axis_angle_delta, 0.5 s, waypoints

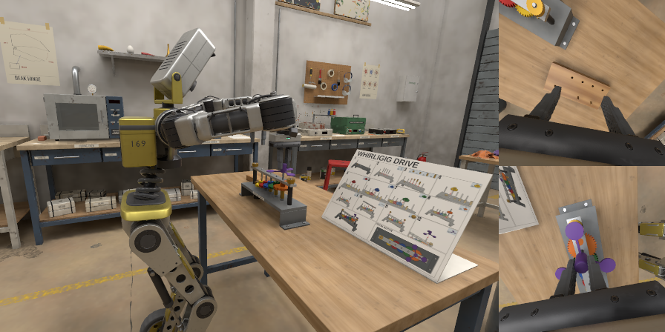R 428 -191 204, 1 0 -100, -100 -3 -1, 20. L 500 199 244, 0 0 -100, -33 94 0, 70. Base. Camera -63 -1003 407, 39 90 -22, 92 -39 2

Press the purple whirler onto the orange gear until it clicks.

right position: 0.1 -0.1 -1.5; rotation: 0.62 0.78 -0.02 0.1; gripper: 0.1
left position: 0.1 0.0 -0.1; rotation: 0.31 0.95 0.08 0.1
base: 0.0 0.0 0.0
